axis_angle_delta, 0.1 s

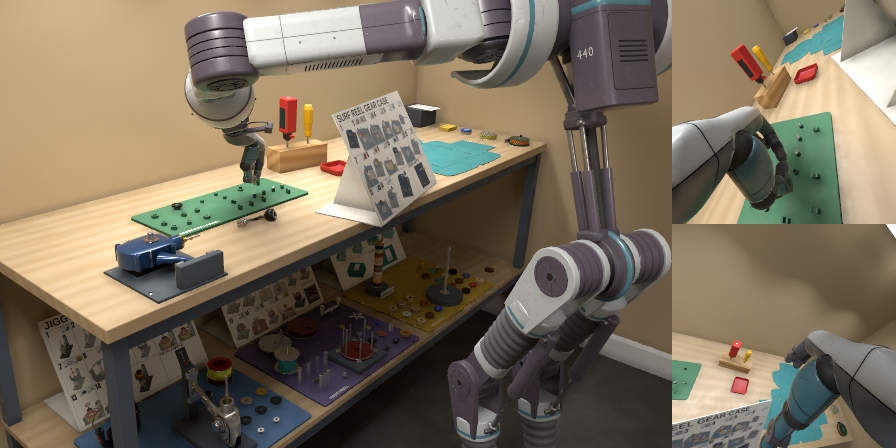R 597 68 567, 0 0 -100, 100 0 0, 119, tips 21 -14 152, 30 130 154, 6 130 155. L 637 465 55, 3 -1 -100, -82 58 -3, 0, tips 24 -46 133, 28 -68 136, 9 -55 80. Base. Camera -923 989 584, 83 -42 -37, -44 -90 3

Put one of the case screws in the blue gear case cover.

right position: 0.0 0.0 0.0; thumb: 0.0 0.0 0.0
left position: -0.4 0.3 0.3; gripper: 0.0; thumb: 0.1 -0.4 -0.2; index: 0.1 0.4 -0.2; middle: 0.0 0.0 0.0
base: 0.0 0.0 0.0
